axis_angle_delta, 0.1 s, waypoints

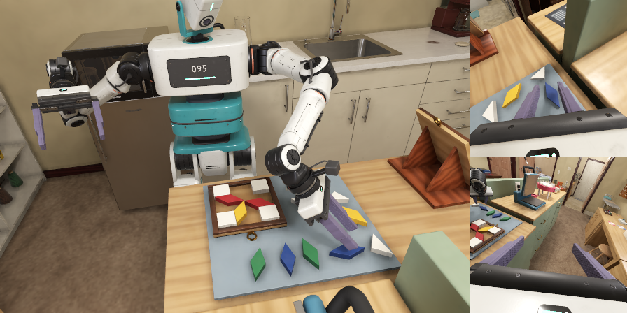R 433 -322 269, 84 31 -44, 40 -91 11, 128. L 651 355 76, 21 62 -76, 95 -33 -1, 48. Base. Camera 1144 90 669, -82 1 -57, 5 100 -6

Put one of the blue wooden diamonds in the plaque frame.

right position: 0.0 -0.1 0.0; rotation: -0.07 0.01 1.00 0.4
left position: 0.2 0.2 -0.8; rotation: 0.61 -0.68 0.41 0.8
base: -0.1 0.0 0.0
